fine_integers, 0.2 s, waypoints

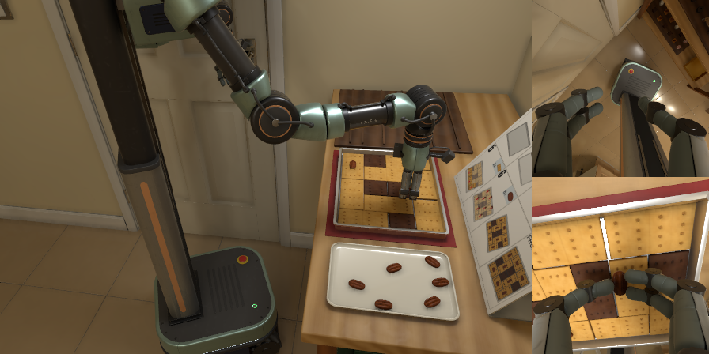R 524 -381 45, 0 0 -100, -48 -88 0, 12, tips 0 -16 129, 12 13 131, -12 14 131. L 200 244 97, 0 0 -100, 34 -94 0, 45, tips 0 32 145, 12 -30 146, -12 -30 146. Base. Camera 50 -1064 728, 15 77 -62, 97 -23 -6
52440,-38109,4452,30438,-7718,-52,1235,0,-1607,12929,1152,1315,13070,-1152,1360,13085,19997,24438,9670,-30905,-5465,-47,4544,0,3211,14542,1151,-3041,14627,-1152,-3045,14638,0,0,0

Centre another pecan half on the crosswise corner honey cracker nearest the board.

55264,-33138,4368,30514,-7410,-70,914,0,-1470,12830,1152,1213,12988,-1151,1227,13018,19988,24427,9667,-30917,-5469,-65,4607,0,3207,14546,1151,-3073,14633,-1151,-3072,14643,1,0,3
